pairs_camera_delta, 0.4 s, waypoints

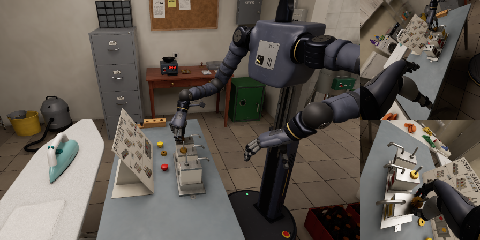R 6 94 1249, 2 89 46, -40 43 -81, 32, tips 14 23 125, 24 71 126, 6 69 125, -10 41 56, -22 41 51. L 288 132 777, 2 89 46, 86 22 -46, 96, tips 15 12 123, 21 -106 124, 4 -106 125, -13 -107 122, -28 -104 102. Base. Camera 807, -2 -89 -46

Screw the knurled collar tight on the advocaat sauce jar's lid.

R: position x=-1 y=+0 z=+1 rotation rx=-0.3 ry=-33.1 rz=-17.2 grip=+7 thumb thumb_x=+0 thumb_y=-3 thumb_z=+0 index index_x=+0 index_y=+2 index_z=+0 middle middle_x=+0 middle_y=+4 middle_z=+0 ring ring_x=+0 ring_y=-1 ring_z=+8 little little_x=+0 little_y=-2 little_z=+5 | L: position x=+0 y=+0 z=+0 | base forward=+0 left=+0 turn_left=+0.0
